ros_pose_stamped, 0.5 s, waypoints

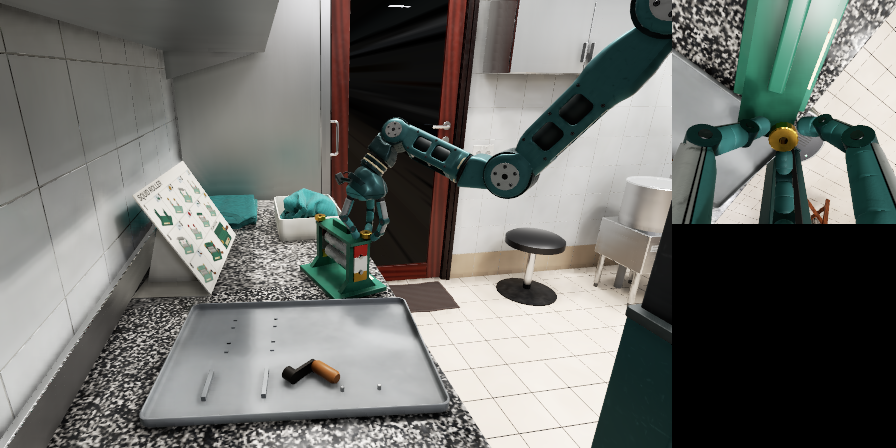R 420 364 1004, 0 -1 -100, 5 -100 1, 32, tips 0 -25 152, 20 12 152, -21 12 152. Base. Camera -487 631 1358, 92 -19 -33, -20 -98 1
pose: {position: {x: 0.4197, y: 0.3644, z: 1.0040}, orientation: {x: 1.000, y: 0.027, z: 0.002, w: 0.006}}
gripper: {position: 0.0317}
thumb: {thumb_x: 0.0000, thumb_y: -0.0248, thumb_z: 0.1515}
index: {index_x: 0.0205, index_y: 0.0118, index_z: 0.1517}
middle: {middle_x: -0.0209, middle_y: 0.0121, middle_z: 0.1519}
base: {forward: 0.0000, left: 0.0000, turn_left: 0.000}

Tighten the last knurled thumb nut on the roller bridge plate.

pose: {position: {x: 0.4208, y: 0.3650, z: 1.0041}, orientation: {x: 0.852, y: 0.523, z: 0.003, w: 0.001}}
gripper: {position: 0.0365}
thumb: {thumb_x: 0.0000, thumb_y: -0.0269, thumb_z: 0.1524}
index: {index_x: 0.0233, index_y: 0.0133, index_z: 0.1526}
middle: {middle_x: -0.0233, middle_y: 0.0139, middle_z: 0.1529}
base: {forward: 0.0002, left: 0.0000, turn_left: 0.000}
